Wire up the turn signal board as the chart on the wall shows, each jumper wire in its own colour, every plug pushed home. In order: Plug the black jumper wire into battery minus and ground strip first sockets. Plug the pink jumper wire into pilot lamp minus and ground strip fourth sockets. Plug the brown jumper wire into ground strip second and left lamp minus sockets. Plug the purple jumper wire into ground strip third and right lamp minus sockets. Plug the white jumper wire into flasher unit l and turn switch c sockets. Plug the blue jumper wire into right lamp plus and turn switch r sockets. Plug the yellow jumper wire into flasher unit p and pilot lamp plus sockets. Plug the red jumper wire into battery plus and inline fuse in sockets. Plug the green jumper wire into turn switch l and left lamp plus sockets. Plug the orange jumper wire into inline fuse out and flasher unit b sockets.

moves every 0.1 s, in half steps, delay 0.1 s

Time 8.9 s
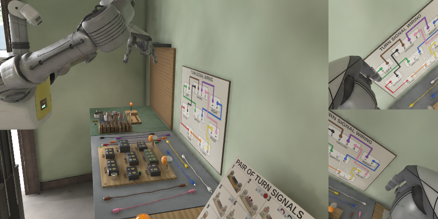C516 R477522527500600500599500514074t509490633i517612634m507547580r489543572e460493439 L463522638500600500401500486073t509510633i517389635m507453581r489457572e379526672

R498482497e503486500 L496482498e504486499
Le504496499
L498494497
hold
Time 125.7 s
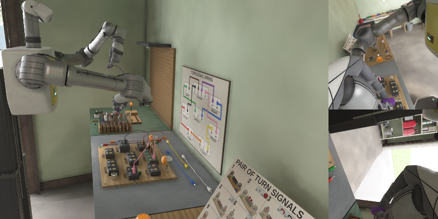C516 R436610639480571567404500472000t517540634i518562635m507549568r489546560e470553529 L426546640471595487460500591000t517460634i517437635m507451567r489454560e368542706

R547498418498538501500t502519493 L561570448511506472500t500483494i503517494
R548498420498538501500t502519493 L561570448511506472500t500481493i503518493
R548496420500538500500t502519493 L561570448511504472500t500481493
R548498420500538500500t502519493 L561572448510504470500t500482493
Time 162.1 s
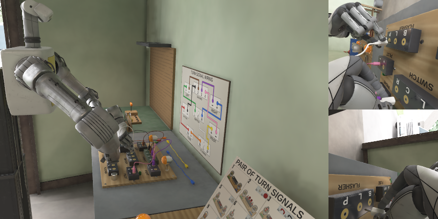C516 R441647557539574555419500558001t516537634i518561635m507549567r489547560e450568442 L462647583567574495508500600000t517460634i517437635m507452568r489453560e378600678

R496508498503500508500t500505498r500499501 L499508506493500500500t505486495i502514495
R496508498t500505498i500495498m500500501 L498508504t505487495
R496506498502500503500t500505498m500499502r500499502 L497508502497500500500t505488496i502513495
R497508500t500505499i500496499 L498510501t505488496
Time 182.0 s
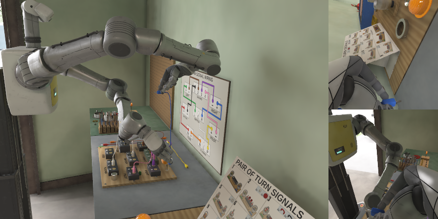C516 R500551513447581475457500590001t516537634i517561636m507548568r489546560e464501467 L510630517566571524464502593002t516464635i517438636m507453580r489456571e436571607

R497500502502500499500 L495498504t502482494i503517493m500500496r500500497
R495506506502500496500 L493496508t502479492i503518492r500500497
R494514509504500492500 L488492514500498500500t502479492i503519492m500500497r500500497
R492524516507498485500e496498495 L482488523500496500500t502480493m500500497r500500497
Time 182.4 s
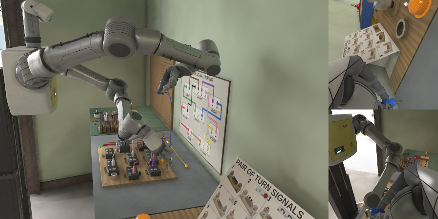C516 R500552513449582476457500590001t516537634i517561636m507548568r489546560e464501466 L509630517566571524464502593000t516462634i517440635m507453577r489456568e436571609

R490538520510498480500e495498489 L475486533500494500500t502480493m500500497r500500497
R489550525513498473500t501510497i502490496 L469482542498492501500t502480493m500500497r500499497
R488562531516498468500t501512496i502488495 L464480549500490503500t502480493m500500497r500499497
R489568533518496467500t501514496i502486495 L462478553501490502500t502480493m500500497r500499497
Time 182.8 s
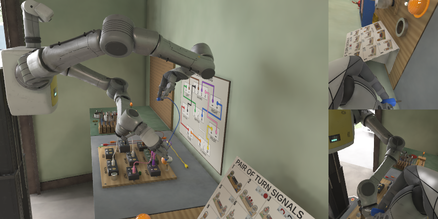C516 R499562518463591481455500589001t516537634i517561635m507548568r489546560e461500461 L504627525564572526460502592000t516462634i517440635m507452573r489456564e436571618

R488570534520496466500t501516494i502485494 L460476554501490502500t502480493m500500497r500499497e498490548
R488570534518496464500t501518494i503483493 L460476554501490502500t502480493m500500497e498488548
R488572534520496463500t502519493i504481492 L459476555501488502500t502480493m500499497r500499499e496492545
R488572534521496465500t502519493 L459476555501488502500t502480493r500499499e493496545
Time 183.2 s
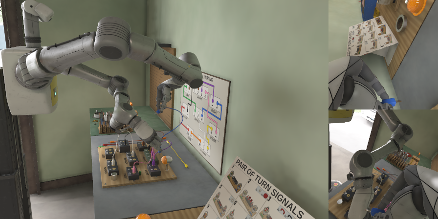C516 R498577525486599492452501588000t517538634i517560635m507548568r489546560e459503454 L496623536561573531454501589000t516462634i517440635m507452569r489455561e436570629

R489572533521498465500t502519493 L460476557500488500500t502480493e493492545
R488574534520498466500t502518494 L460478554501490502500t502480493
R489576533520496466500t502518493 L460478554501490502500t502480493
R488574534522496466500t502518493 L460476554501488502500t502480493
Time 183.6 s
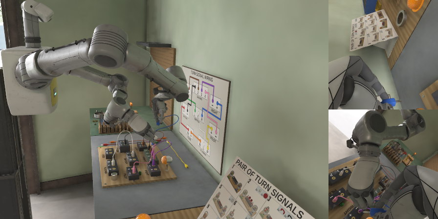C516 R498593533510599505451500587000t517539634i522560636m507548568r489546560e458511449 L488619547558573535447501585001t516462634i517440635m507451568r489454560e434569639

R488576534522496466500 L460478557501488502500t502480493
R489576533521496465500 L459476555501490502500t502480493
R489578533521496465500 L459478555501490502500t502480493e488490541
R489578533522496466500 L460478554501488502500t502480493e488488538
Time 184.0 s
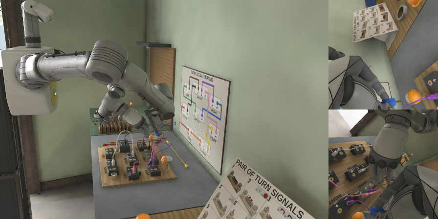C516 R497609540533592520448500585000t517539633i522560636m507548568r489546560e458524444 L480614559555574539441501581001t516462634i517440635m507451568r489454560e431568648

R488576531522496469500 L462482553501488502500t502480493e486494535
R490572527519496471500 L466494545501490502500t502480493e484502532
R491566522515498477500 L468510538501492502500t502480493e482512526
R492558516511500482500t505518493i499480491 L474526529t502480493e481518519
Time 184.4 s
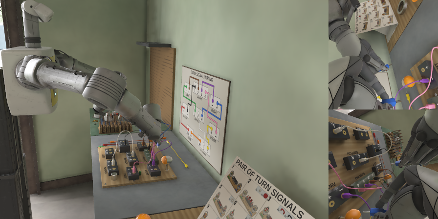C516 R497624547551580533445500584000t517539633i522560636m507548568r489546560e455545441 L473612569551574543436500577001t516462634i517440635m507451568r489454560e427568655

R491552512508500487500t505518493 L478542521500496500500t502480493e483524510
R492546509t505518493 L484556509t502480493
R492540503t505513496i498486494 L485568503t502480493
R494536502t505507499i498491497 L486572501t502480493
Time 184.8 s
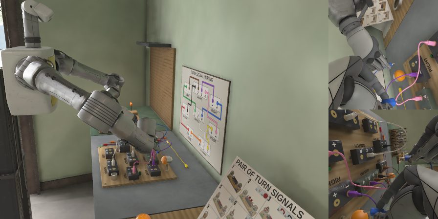C516 R496634549556574537445500584000t517539633i521560636m507548568r489546560e452557441 L469622572550574544434500575001t516462634i517440635m507451568r489454560e423575656

R493536500t505508498i499492497 L486572501t502480493
R491536502t505509498 L488572501t502480493e482536493
R494534502t505509497 L488568501500500500500t502480493e484530492
R494530502t505509497 L488558501t502480493e485528493
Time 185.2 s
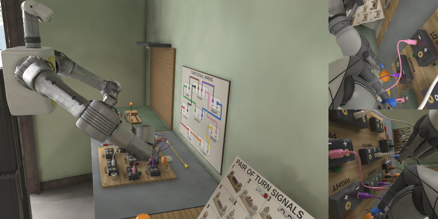C516 R495642549556574537445500584001t516538634i517561636m507548568r489546560e451564441 L467637572550574544434500575001t516462634i517440635m507451568r489454560e419584655

R496524501t505508497 L490548500t502480493e486524495
R494516502t504508498 L491534502t502480493
R496508501t504508498 L494522502t502480493
R496504501t504508498 Lt502480493
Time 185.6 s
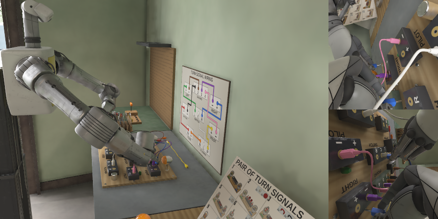C516 R494647549556574537445500584001t516537634i517561635m507548568r489546560e450568442 L465646572550574544434500575001t516462634i517440635m507451568r489454560e416588654

Rt505509498 Lt502480493
Rt505509498 L498498501t502480493
Rt504509498 Lt502480493
Rt504508498 Lt502480493
Rt504508497 Lt501480493
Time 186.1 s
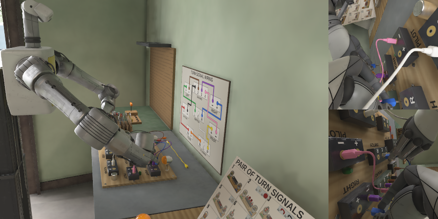C516 R494647549556574537445500584001t516538634i517561635m507548568r489546560e450568442 L465648572550574544434500575001t516462634i517440635m507451568r489454560e416588654

R498498501t504509497 Lt501480493
Rt504509497 Lt501480493
Rt504508498 Lt501480493i503518493
R498498501t504508498 Lt501479493
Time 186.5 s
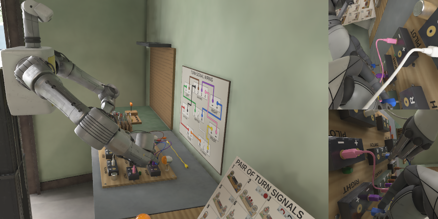C516 R494647549556574537445500584001t516538634i517561635m507548568r489546560e450568442 L465647572550574544434500575001t516462634i517440635m507451568r489454560e416588654

Rt504508498 Lt502480493
Rt504509498 Lt502480492i504519492
R498500501503500500500t504508498i501493498 L495500504499500498500t501482493i503518493
R497504500505500504500t504507498m500500501r500500501 L495504506496500495500t501484494i502516494
